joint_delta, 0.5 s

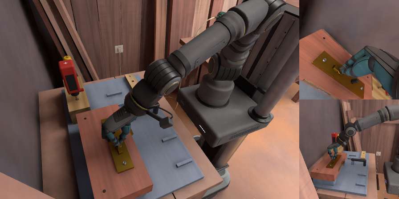R joints 112 -20 127 103 -1 29 26, 529 150 988, 3 -1 -100, 100 -8 3, 0, tips 12 31 105, 18 43 106, 3 45 105. Torso joints 512. Base. Camera 590 432 1420, -33 -64 -69, -92 40 7

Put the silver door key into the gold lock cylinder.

R500500500500500500500507t500497500i500504500m500503500 B500500500
